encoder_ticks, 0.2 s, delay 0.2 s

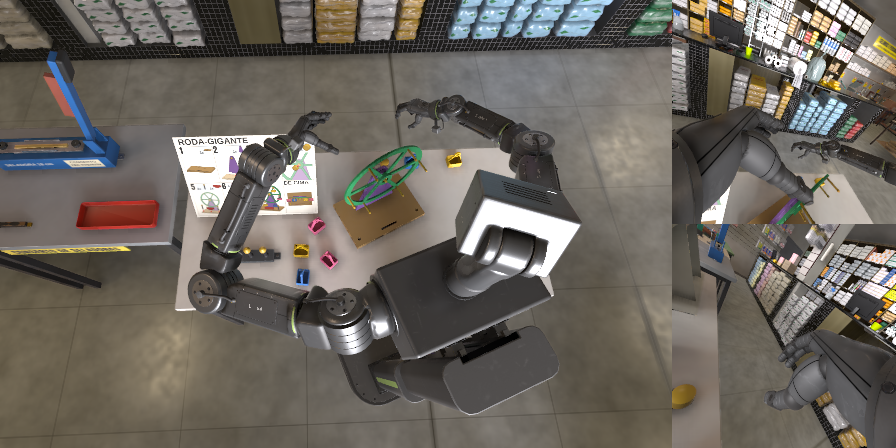R joints 64 44 -88 55 -37 26 118, 659 -272 150, 17 29 -94, 83 47 30, 43, tips 13 12 105, 20 67 105, 5 67 105, -8 34 56, -18 33 50. L joints 55 52 -33 120 89 -56 67, 480 78 505, -17 -87 -47, -98 19 0, 81, tips 13 10 103, 18 -89 104, 3 -89 105, -11 -90 102, -24 -88 86. Torso joints 814. Base. Camera 12 262 1228, 33 -14 -93, -38 -93 1
2776,2549,1045,2671,1623,2342,3394,43,13,12,105,20,67,105,5,67,105,-8,34,56,-18,33,50,2676,2635,1668,3412,3063,1412,2815,81,13,10,103,18,-89,104,3,-89,105,-11,-90,102,-24,-88,86,814,0,0,2048

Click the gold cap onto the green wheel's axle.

2858,2446,781,2707,1475,2268,3575,43,12,11,105,20,67,105,5,67,105,-9,34,55,-18,32,50,2676,2635,1669,3412,3064,1412,2815,81,13,10,103,18,-89,104,3,-89,105,-11,-90,102,-24,-88,86,814,0,0,2048
